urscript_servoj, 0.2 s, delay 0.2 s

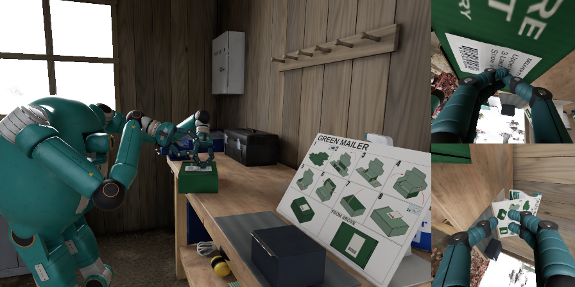R joints 59 16 -34 126 -11 -110 39, 522 -53 203, 91 -3 -41, 41 11 91, 15, tips 0 -17 145, 12 15 146, -12 16 146. L joints 63 44 -24 89 84 -94 -118, 535 128 94, 6 -52 -85, 96 27 -10, 0, tips 0 7 144, 12 0 143, -12 -2 146. Torso joints 468. Base. Camera 648 -1035 375, -5 99 -16, 100 5 1
servoj([1.0373, 0.2706, -0.5988, 2.2015, -0.1890, -1.9253, 0.6812]) # right
rq_move(225) # right
set_thumb([0.000, -0.017, 0.145]) # right
set_index([0.012, 0.015, 0.146]) # right
set_middle([-0.012, 0.016, 0.146]) # right
servoj([1.1018, 0.7595, -0.4136, 1.5520, 1.4577, -1.6324, -2.0635]) # left
rq_move(255) # left
set_thumb([0.000, 0.007, 0.144]) # left
set_index([0.012, 0.000, 0.143]) # left
set_middle([-0.012, -0.002, 0.146]) # left
set_torso([0.468])
set_base([0.000, 0.000, 0.0000])

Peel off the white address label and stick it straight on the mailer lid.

servoj([1.0390, 0.2700, -0.5988, 2.2009, -0.1894, -1.9259, 0.6811]) # right
servoj([1.0609, 0.7666, -0.4109, 1.6435, 1.4574, -1.6286, -2.0036]) # left
set_thumb([0.000, 0.006, 0.144]) # left
set_index([0.012, -0.004, 0.146]) # left
